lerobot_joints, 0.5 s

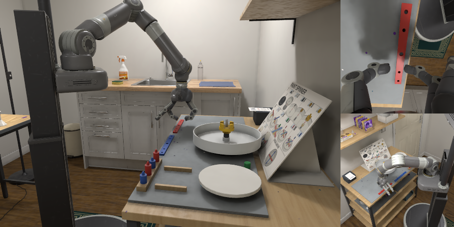R joints -41 59 -45 112 53 47 152, 549 23 39, -2 -1 -100, -86 51 1, 32, tips 0 -29 158, 30 124 157, 0 27 160, -30 124 158. Torso joints 894. Base. Camera 33 -1181 416, 34 91 -25, 93 -36 -2
{"j1.pos": -40.6, "j2.pos": 59.0, "j3.pos": -44.6, "j4.pos": 112.0, "j5.pos": 53.5, "j6.pos": 47.1, "j7.pos": 152.3, "grip.pos": 21, "thumb_x.pos": 0.0, "thumb_y.pos": -29.1, "thumb_z.pos": 157.5, "index_x.pos": 30.3, "index_y.pos": 124.4, "index_z.pos": 157.2, "middle_x.pos": 0.0, "middle_y.pos": 26.5, "middle_z.pos": 159.7, "ring_x.pos": -30.3, "ring_y.pos": 123.8, "ring_z.pos": 157.9, "t1.pos": 894.1, "forward.pos": 0.0, "left.pos": 0.0, "turn_left.pos": 0.0}

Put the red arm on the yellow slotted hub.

{"j1.pos": -41.2, "j2.pos": 59.3, "j3.pos": -43.9, "j4.pos": 111.9, "j5.pos": 54.6, "j6.pos": 47.6, "j7.pos": 153.7, "grip.pos": 22, "thumb_x.pos": 0.0, "thumb_y.pos": -29.0, "thumb_z.pos": 157.6, "index_x.pos": 30.3, "index_y.pos": 125.1, "index_z.pos": 156.3, "middle_x.pos": 0.0, "middle_y.pos": 26.8, "middle_z.pos": 159.9, "ring_x.pos": -30.3, "ring_y.pos": 125.2, "ring_z.pos": 157.3, "t1.pos": 894.1, "forward.pos": 0.0, "left.pos": 0.0, "turn_left.pos": 0.0}
